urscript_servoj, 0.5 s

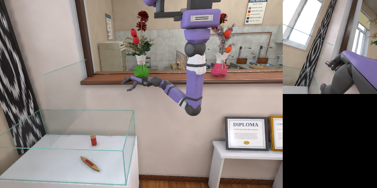R joints 43 -10 132 -41 -31 43, 453 -144 1215, 78 11 -61, 60 -39 69, 52, tips 15 14 122, 21 82 123, 4 80 123, -12 81 119, -28 83 106. Torso joints 449. Base. Camera 198 935 1568, 12 -93 -36, -99 -11 -3
servoj([0.7454, -0.1668, 2.3096, -0.7092, -0.5323, 0.7462])
rq_move(113)
set_thumb([0.015, 0.014, 0.122])
set_index([0.021, 0.082, 0.123])
set_middle([0.004, 0.080, 0.123])
set_ring([-0.012, 0.081, 0.119])
set_little([-0.028, 0.083, 0.106])
set_torso([0.449])
set_base([0.000, 0.000, 0.0000])

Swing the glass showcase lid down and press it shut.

servoj([0.4797, 0.1554, 2.2454, -0.6099, -0.8080, 0.6964])
rq_move(116)
set_thumb([0.015, 0.015, 0.122])
set_index([0.021, 0.080, 0.123])
set_ring([-0.012, 0.080, 0.119])
set_little([-0.028, 0.082, 0.107])
